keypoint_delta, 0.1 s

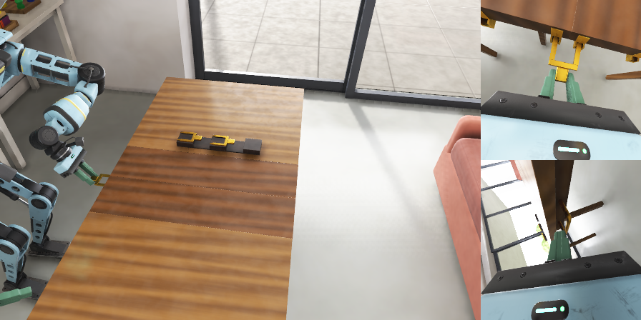R -571 959 508, 78 35 52, -30 94 -17, 0. L -523 975 946, 56 82 -9, -17 0 -99, 21. Base. Camera 1691, 0 68 73, 100 0 0

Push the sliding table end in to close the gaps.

R512464493480526513477525509 L512499498503500521496500479 B500500500
